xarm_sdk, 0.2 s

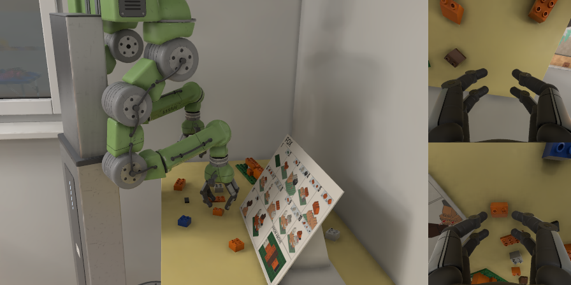R 261 -160 36, 10 10 -99, -68 73 0, 41, tips 18 -28 147, 18 29 147, -18 29 147, -18 -29 147. L 342 193 75, 0 0 -100, -97 25 0, 42, tips 19 29 147, 18 -29 147, -18 -29 147, -18 28 146. Base. Camera -354 -1172 654, 48 82 -33, 87 -50 1
right.set_servo_cartesian([261.3, -160.2, 35.6, 179.9, 8.0, -137.0])
right.set_gripper_position(280)
right.move_thumb(18.4, -28.5, 146.8)
right.move_index(18.4, 29.0, 146.8)
right.move_middle(-18.4, 29.0, 146.6)
right.move_ring(-18.4, -29.0, 147.0)
left.set_servo_cartesian([341.8, 193.1, 74.5, 179.7, 0.1, -104.4])
left.set_gripper_position(283)
left.move_thumb(18.5, 28.8, 146.6)
left.move_index(18.4, -29.2, 146.6)
left.move_middle(-18.4, -28.5, 146.7)
left.move_ring(-18.4, 28.4, 146.3)
base.move(0.0, 0.0, 0.0)

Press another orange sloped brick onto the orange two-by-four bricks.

right.set_servo_cartesian([261.3, -160.4, 27.4, 180.0, 8.1, -137.0])
right.set_gripper_position(222)
right.move_thumb(18.4, -22.5, 146.8)
right.move_index(18.4, 23.0, 146.8)
right.move_middle(-18.4, 23.5, 146.6)
right.move_ring(-18.4, -22.5, 147.0)
left.set_servo_cartesian([341.6, 193.0, 74.7, 179.7, 0.1, -104.4])
left.set_gripper_position(281)
left.move_thumb(18.5, 29.4, 146.6)
left.move_index(18.4, -28.6, 146.6)
left.move_middle(-18.4, -28.8, 146.8)
left.move_ring(-18.4, 28.0, 146.4)
base.move(0.2, 0.1, 0.0)
